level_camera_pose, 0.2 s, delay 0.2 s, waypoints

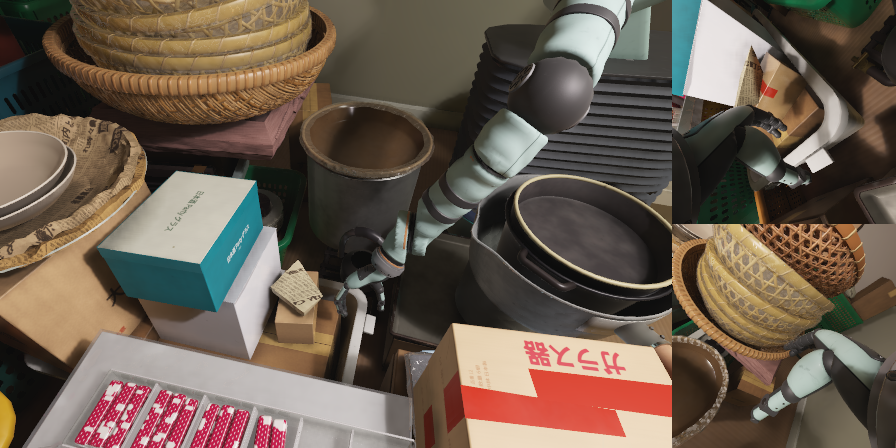R 111 64 921, 0 100 0, -98 0 19, 81, tips 13 -10 103, 18 89 104, 3 90 105. L 85 629 372, 13 94 -32, 99 -13 2, 63, tips 13 -2 105, 18 -78 106, 3 -77 105. Camera 921, 3 72 70, 100 -5 0
R528516480500600500402500519081t500500500i500500500m500500500 L521657343513594468599487502063t500500500i500500500m500500500

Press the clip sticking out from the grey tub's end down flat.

L521667343513594467599487502051t500494500i500505500m500508500
